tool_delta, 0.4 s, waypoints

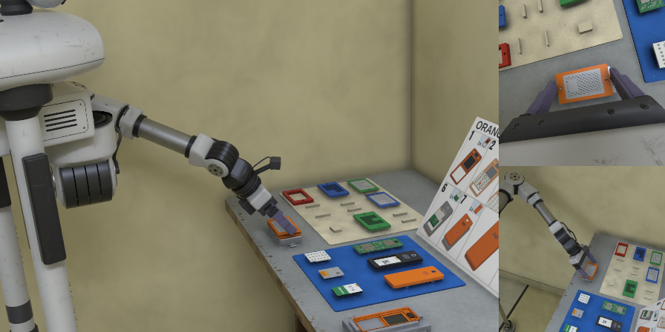R 36 664 1560, 59 79 17, 26 1 -96, 95. Base. Camera 703, -2 32 95, 100 7 0

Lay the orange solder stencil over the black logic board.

R499500501500500500515 B500500500
